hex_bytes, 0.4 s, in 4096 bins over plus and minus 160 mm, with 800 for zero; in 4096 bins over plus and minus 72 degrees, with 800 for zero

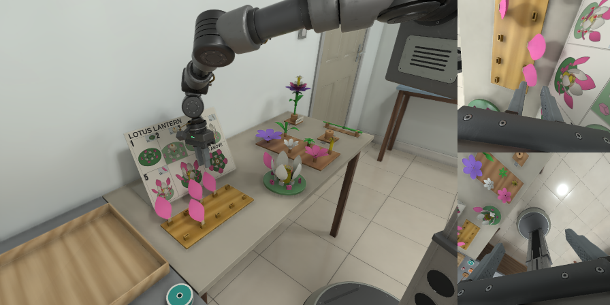R 594 9 928, 0 100 0, 99 0 16, 110. L -87 495 809, 15 98 -14, -71 20 68, 26. Base. Camera 623, 0 49 87, 100 0 0

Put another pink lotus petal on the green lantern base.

8008008008008008000007F8805877800800800C29800800800
